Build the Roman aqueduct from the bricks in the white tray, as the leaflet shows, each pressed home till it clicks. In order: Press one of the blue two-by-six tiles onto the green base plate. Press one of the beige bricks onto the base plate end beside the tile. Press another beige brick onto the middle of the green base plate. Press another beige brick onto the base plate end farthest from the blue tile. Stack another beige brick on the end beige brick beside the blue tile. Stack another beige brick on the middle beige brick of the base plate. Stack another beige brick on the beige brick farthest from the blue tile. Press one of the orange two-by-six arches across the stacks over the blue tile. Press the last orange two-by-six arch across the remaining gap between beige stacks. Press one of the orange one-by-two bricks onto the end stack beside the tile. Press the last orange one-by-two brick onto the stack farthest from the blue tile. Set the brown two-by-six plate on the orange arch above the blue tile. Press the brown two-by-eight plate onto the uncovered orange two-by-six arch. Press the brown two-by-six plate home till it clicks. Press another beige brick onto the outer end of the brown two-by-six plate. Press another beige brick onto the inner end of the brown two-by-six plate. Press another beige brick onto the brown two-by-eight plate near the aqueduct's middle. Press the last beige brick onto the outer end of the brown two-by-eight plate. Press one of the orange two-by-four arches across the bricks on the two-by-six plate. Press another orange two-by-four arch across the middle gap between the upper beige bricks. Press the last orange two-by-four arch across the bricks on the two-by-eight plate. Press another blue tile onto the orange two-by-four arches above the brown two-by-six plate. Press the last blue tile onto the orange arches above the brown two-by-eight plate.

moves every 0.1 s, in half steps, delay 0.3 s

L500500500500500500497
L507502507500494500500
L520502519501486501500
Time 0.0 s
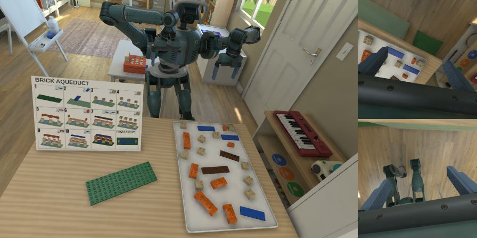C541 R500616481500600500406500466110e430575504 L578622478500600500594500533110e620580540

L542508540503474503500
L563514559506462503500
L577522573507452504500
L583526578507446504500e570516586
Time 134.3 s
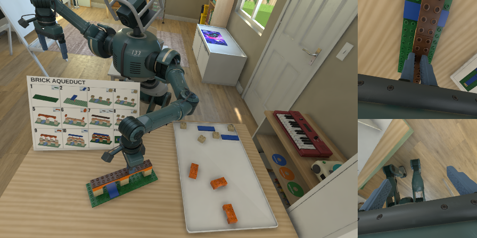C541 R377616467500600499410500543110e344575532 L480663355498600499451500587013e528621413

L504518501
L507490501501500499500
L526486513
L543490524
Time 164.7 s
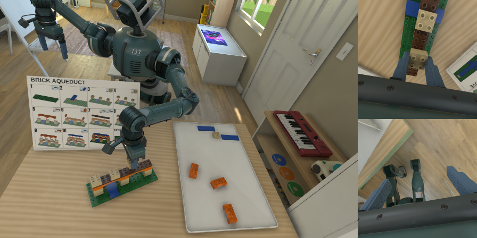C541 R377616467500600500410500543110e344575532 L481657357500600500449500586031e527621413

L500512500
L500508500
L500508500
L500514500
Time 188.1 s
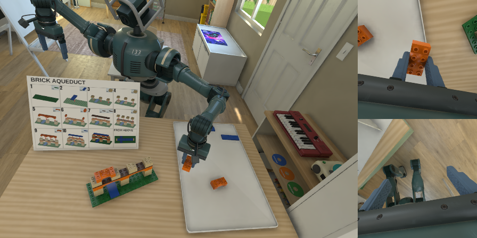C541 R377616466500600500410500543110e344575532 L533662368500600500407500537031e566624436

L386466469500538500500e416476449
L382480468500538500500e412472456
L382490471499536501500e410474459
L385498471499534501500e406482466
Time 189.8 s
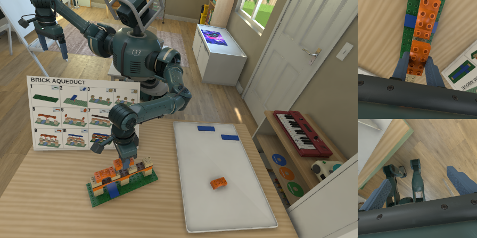C541 R377616466500600500410500543110e344575532 L475650353499600500449499586031e518615412

L499526499
L497514497
L497508497
L499508499
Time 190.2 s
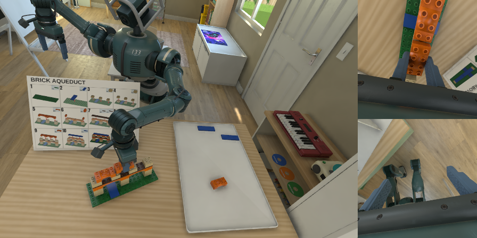C541 R377616466500600500410500543110e344575532 L475656353500600501449499586031e519618412

L500514500
L501526501501500499500
L501532501
L501534501
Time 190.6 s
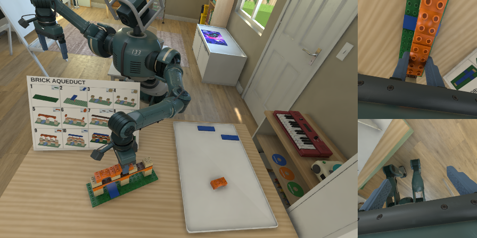C541 R377616467500600499410500543110e344575532 L474658353500600500449499586031e519618411

L503536500
hold
hold
L501520501
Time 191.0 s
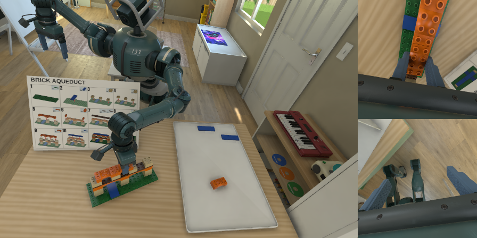C541 R377616467500600499410501543110e344575532 L474658353500600500449500586031e518619411

L500506500501500499512
L500502500
hold
hold
L500494500
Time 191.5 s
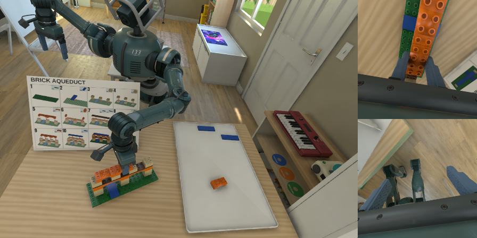C541 R377616466500600500410500543110e344575532 L474658353500600500449500586037e519619411

L500472500
L506452500
L530454503500502500500
L561470505
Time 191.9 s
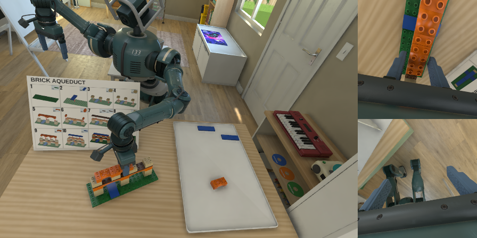C541 R377616466500600500410500543110e344575532 L474656353501600501449500586043e518617411

L592480504500504500500
L612486507
L619498508501504501500
L621512509501506501500
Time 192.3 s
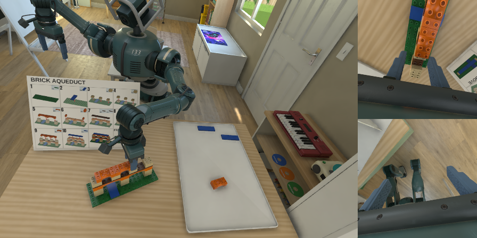C541 R377616466500600500410500543110e344575532 L486649353501600500451500587043e526615413

L619524508500506500500
L619530508499504499500
L616534508500504500500
L616536508500504500500
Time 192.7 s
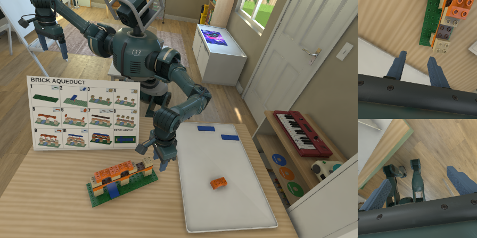C541 R377616466500600500410500543110e344575532 L512650355500600500454500589043e544617419

L616538508500504500500
L615540509500506500500
L613542508500506500500
L612546507499504499500
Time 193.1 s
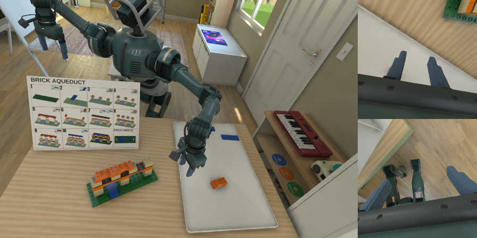C541 R377616466500600500410500543110e344575532 L534657356500600500456500590043e554619425

L603546507499504499500
L591542506
L565532504500502500500
L541522503
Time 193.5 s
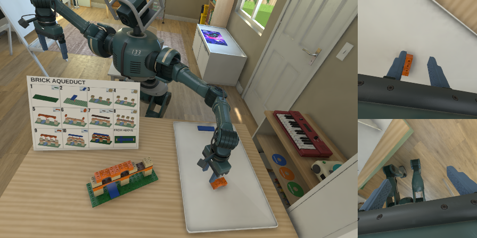C541 R377616466500600500410500543110e344575532 L561668358500600500460500592043e563622433

L518512501
L506504500
hold
hold
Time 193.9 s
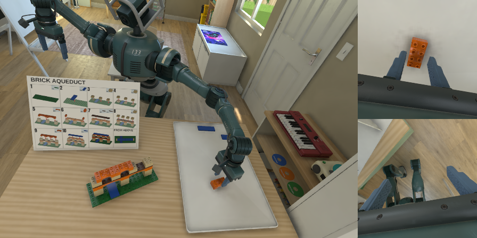C541 R377616466500600500410500543110e344575532 L571673359499600500461500592043e564623433

hold
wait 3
L499522499
L499540499
L500536500
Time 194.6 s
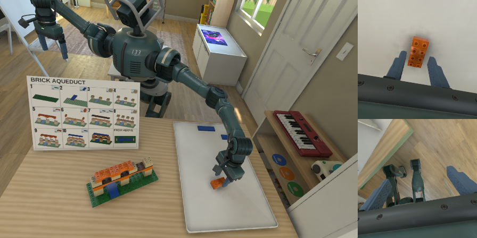C541 R377616466500600500410500543110e344575532 L571673359500600500461500592043e564623433

L500518500500500500460
L500506500500500500460
L500502500500500500463
hold
